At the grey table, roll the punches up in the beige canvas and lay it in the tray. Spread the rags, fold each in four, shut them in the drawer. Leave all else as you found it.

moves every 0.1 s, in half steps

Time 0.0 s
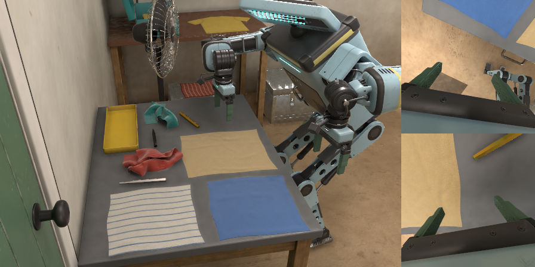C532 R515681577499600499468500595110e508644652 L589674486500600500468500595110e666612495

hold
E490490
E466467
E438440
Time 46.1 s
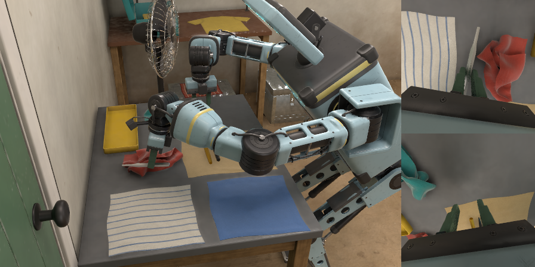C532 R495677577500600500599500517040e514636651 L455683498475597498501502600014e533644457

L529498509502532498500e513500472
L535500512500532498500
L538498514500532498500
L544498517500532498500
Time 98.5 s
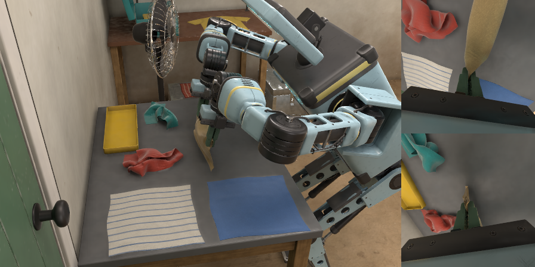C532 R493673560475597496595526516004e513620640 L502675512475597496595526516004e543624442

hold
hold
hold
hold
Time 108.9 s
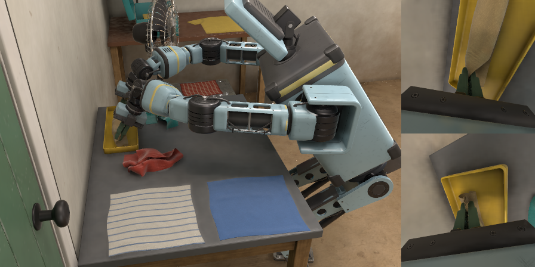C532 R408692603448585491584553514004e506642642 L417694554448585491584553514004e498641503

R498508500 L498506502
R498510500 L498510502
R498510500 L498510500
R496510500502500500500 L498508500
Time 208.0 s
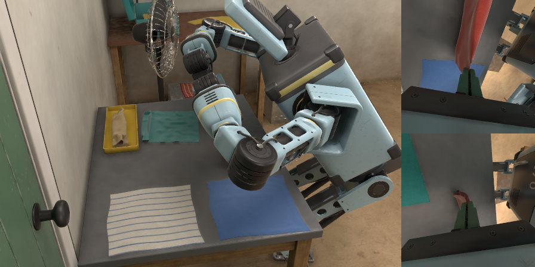C532 R513669556539592506590460516002e506619629 L522670505540591506590460515002e525634430

R486528495502502492500 L486528497502500492500
R480528495501500488500 L480528497503500486500
R472528495501500486500 L470528493503500486500
R464530496503500486500 L464530494501500486500
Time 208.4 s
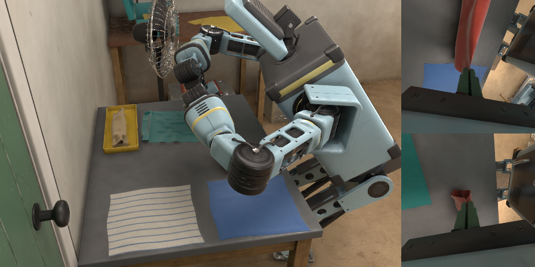C532 R508675555547588507587452514002e504625626 L518676504548588508586452514002e524638431

R462530494503500484500 L462530494501500486500
R462530494501500486500 L462528494501500486500
R464532494501500486500 L464530494501500486500
R464532494503500486500 L464534494501500486500
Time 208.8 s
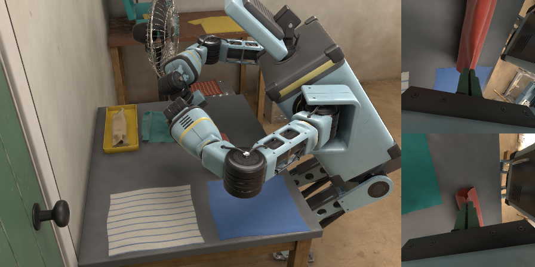C532 R500681554557582509580442513002e503633618 L509683503557582509580442513002e520643434

R464534494503498488500 L464534494503500488500e485514517
R464534494501498488500 L466532494503500488500
R468532495501500488500e502522450 L470530493501500488500
R472528495503500488500e508510446 L474528495501500488500
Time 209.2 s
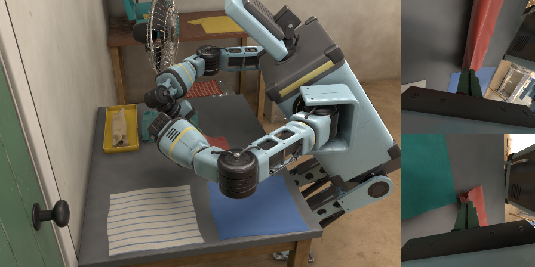C532 R492689553565575511574434513002e503640608 L502690502565575511574434512002e517646438

R478522495502500492500 L478524497502500490500
R484520495500500496500 L482522497
R486518499502500496500 L484518499500500496500
R488514499502500496500 L488512499500500496500
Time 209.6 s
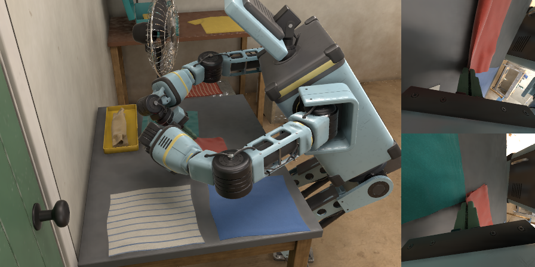C532 R488693552569571511570430512002e504644599 L497695501569571511570430512002e514649442

L494508498
hold
R500500502
hold
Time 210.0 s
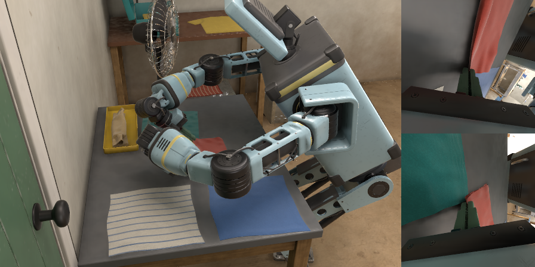C532 R487694552570571512570429512002e505645597 L496696501570571511570429512002e514650442

hold
hold
R498498498500500498510 L498498500502500500510
R496498498500500498509e503492486 L496496500502498500509e500488500
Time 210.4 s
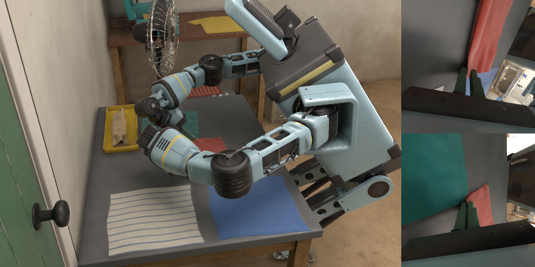C532 R487694552570571512570429512002e505645597 L496696501570571511570429511009e514650442

R498498498
L500498500
hold
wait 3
R492496498500500510503 L492496496498500506503
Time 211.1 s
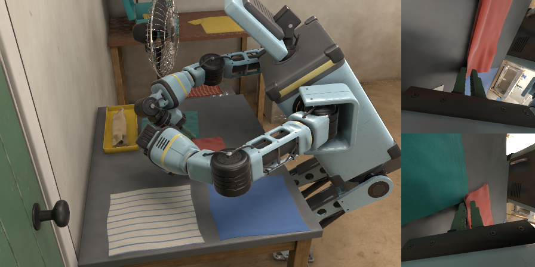C532 R486694552570570512569429512011e505644595 L496695501570571512570429512011e514648442

R484492497499500518506 L484490495497500514506
R482486499497500520500 L482484497497500516500
R482482501495500522504 L482482499497502516504
R482474507495500526500 L484476501497502522500
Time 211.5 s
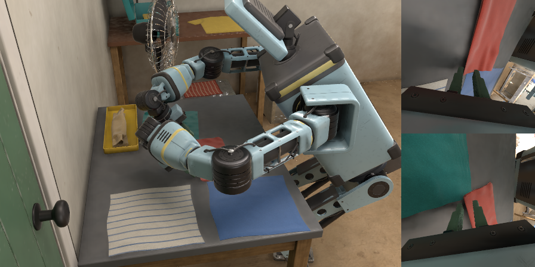C532 R483691551559580510579440513021e504637600 L492692500562578510577438513021e514645441

R485468515495500528503 L484468505495500526503
R487466523495500530500 L484464509495500528500
R485466531495502530500 L483466515495500528500
R486472537495500524500 L481470515499498524500
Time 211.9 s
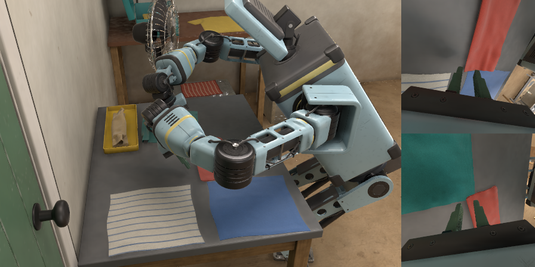C532 R480684556539592507591460514024e504625613 L489685502544590507588456515024e515640440

R484476541495500518500 L479474517505498520500e502476500
R482480545497500516500 L477478517507498516500e500480502
R480482551499500516503 L475480521507498516503
R480486557499500516500 L475482525507498516500
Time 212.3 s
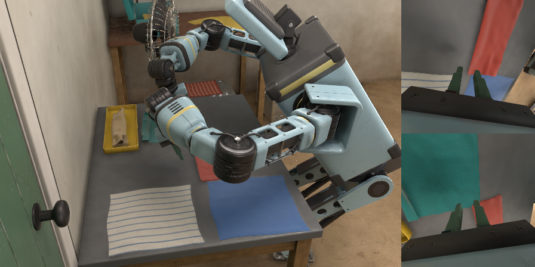C532 R476679566526596505595474516027e506619626 L484680506531594512593468515027e515636440

R481484563497500516500 L473480527507498516500
R479486569497500516500 L471482529507498516500
R477486573497500516500e525480567 L469486531507498516500
R477488579497500516500 L467488533507496518500
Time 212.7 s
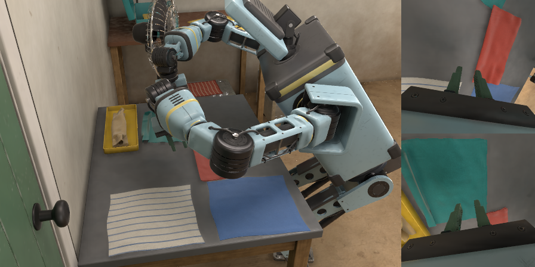C532 R471676581513599502598486516027e510615641 L477676512519597517596478515027e513635443

R478490585499500516500 L466490536505496518500
R478494589499500516500 L464492540505498516500
R478498587499500514500 L466496538507498516500
R486500555498500508500 L479500523
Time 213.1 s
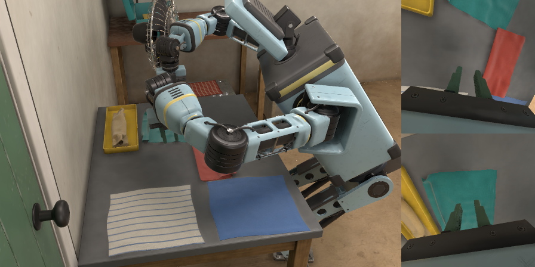C532 R466674598502600501599498516027e517614657 L470674520508598521598489516027e510634447

R495500516 L494500508
hold
L500500498
L496502504
